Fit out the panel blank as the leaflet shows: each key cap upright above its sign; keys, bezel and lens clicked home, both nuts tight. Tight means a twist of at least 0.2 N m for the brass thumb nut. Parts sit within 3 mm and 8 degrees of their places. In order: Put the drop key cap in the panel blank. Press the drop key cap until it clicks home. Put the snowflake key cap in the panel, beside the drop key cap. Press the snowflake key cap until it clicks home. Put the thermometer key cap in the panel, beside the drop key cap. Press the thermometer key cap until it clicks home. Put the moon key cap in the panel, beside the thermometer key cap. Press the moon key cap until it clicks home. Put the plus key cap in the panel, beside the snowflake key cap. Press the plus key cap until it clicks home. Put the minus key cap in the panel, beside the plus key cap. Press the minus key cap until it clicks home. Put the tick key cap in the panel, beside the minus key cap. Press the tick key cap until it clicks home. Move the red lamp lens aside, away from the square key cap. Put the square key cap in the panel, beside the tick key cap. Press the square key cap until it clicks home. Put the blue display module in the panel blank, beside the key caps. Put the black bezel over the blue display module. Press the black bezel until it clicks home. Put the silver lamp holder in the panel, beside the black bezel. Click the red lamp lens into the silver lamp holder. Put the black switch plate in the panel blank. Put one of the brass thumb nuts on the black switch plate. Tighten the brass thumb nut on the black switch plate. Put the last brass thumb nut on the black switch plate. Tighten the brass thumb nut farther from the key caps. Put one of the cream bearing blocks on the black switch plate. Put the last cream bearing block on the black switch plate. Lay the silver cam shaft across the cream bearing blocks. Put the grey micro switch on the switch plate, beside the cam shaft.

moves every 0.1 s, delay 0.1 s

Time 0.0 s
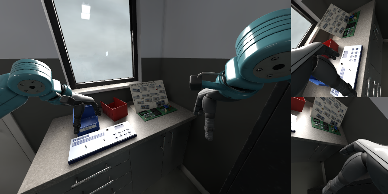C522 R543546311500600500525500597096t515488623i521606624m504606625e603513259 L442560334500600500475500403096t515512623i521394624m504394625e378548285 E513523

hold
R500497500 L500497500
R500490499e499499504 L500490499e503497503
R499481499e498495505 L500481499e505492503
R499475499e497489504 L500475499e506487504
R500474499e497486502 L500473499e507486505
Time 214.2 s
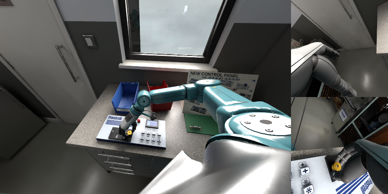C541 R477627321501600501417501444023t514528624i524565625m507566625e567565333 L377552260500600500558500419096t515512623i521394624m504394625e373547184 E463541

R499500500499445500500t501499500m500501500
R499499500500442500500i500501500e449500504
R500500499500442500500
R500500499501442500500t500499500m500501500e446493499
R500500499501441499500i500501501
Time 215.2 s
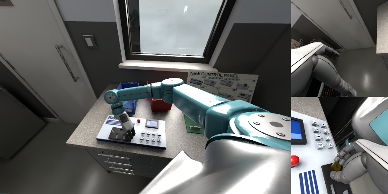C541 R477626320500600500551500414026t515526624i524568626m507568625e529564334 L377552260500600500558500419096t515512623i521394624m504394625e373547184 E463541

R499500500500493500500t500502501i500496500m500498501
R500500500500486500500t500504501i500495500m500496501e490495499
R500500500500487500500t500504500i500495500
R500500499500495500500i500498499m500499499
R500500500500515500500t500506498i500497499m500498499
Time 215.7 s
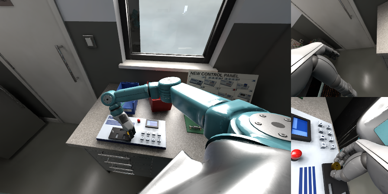C541 R477626320499600500563500423020t515529625i524564626m506564626e526563334 L377553260500600500558500419096t515512623i521394624m504394625e373547184 E463541

R500500500500535500500t501510497i499495498m500497498
R501500500500548500500t501511497i499494499m500496499
R501500500500555500500t502510497m500496498e546503506
R501500500500559500500t503512497i499493498m500496499
R501500500500560500500
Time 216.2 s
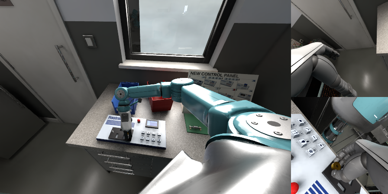C541 R477627321500600501483501401017t514531624i524563625m507563624e545565336 L377553260500600500558500419096t515512623i521394624m504394625e373547184 E463541

R501500500499560501500i499493498m499496499e552496498
R501500500499559501500
R501500499500553501500
R500500499500547501500
R500500498499545501500e524513488
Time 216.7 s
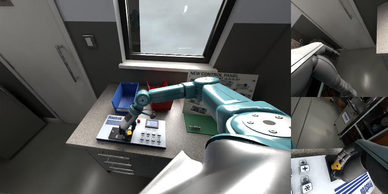C541 R477627321501600501408501461017t514531624i524563625m506562625e567563333 L377552260500600500558500419096t515512623i521394624m504394625e373547184 E463541

R500500498499545501500e519531481
R500500498500547500500e512541477
R500501499501552500500
R499501499501557500500
R499500499501559501500t505511497
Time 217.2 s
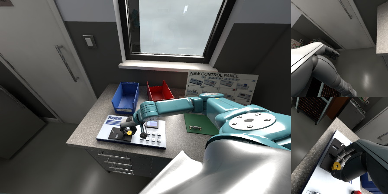C541 R477627320501600500408501539017t514531624i524562625m506562625e572577325 L377553260500600500558500419096t515512623i521394624m504394625e373547184 E463541

R499500499501559501500e459539483
R499500499501541500500
R499500499501517500500t504511497
hold
hold
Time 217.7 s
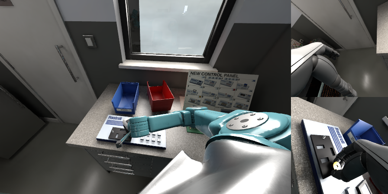C541 R477627320500600500454500589017t515530624i524562625m506562625e559591319 L377552260500600500558500419096t515512623i521394624m504394625e373547184 E463541

R498500500500500499500
hold
hold
R500500500
hold
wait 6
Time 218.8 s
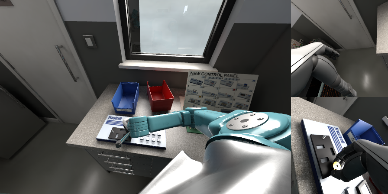C541 R477627320500600500454500589017t515530624i524562625m506562624e558591319 L377552260500600500558500419096t515512623i521394624m504394625e373547184 E463541

R499500500500507500500t503509498i499495499m500498499
R499500500500510500500t501503499i499498499m500499499
R498500500500492500500t500499500i500501500m500501500
R498500500500469500500t500499500i500501500m500501500
R500500500500452500500t501499500i500502500m500502500
